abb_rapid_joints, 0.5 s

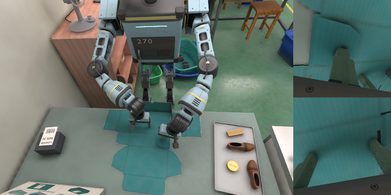R joints 83 13 -87 69 69 -79 58, 523 -58 355, 1 0 -100, 0 -100 0, 90. L joints 91 12 -102 45 115 -58 22, 602 73 366, -2 -41 -91, -1 -91 41, 0. Torso joints 479. Base. Camera 1006 110 1280, -60 -13 -79, -10 99 -9
T_ROB_R: MoveAbsJ [82.9,12.8,-87.3,68.9,69.1,-79.4,57.8], vmax, fine, tool0;
T_ROB_R: g_MoveTo 89.6;
T_ROB_L: MoveAbsJ [91.2,12.3,-102.3,44.6,115.1,-57.9,21.6], vmax, fine, tool0;
T_ROB_L: g_MoveTo 0.0;
Set_torso [478.8];
Set_base [0.0,0.0,0.0];

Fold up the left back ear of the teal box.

T_ROB_R: MoveAbsJ [82.3,12.4,-87.7,68.1,68.9,-78.6,57.1], vmax, fine, tool0;
T_ROB_R: g_MoveTo 90.2;
T_ROB_L: MoveAbsJ [91.1,12.0,-102.0,43.6,115.2,-58.2,20.8], vmax, fine, tool0;
T_ROB_L: g_MoveTo 0.4;
Set_base [0.0,-0.1,0.0];
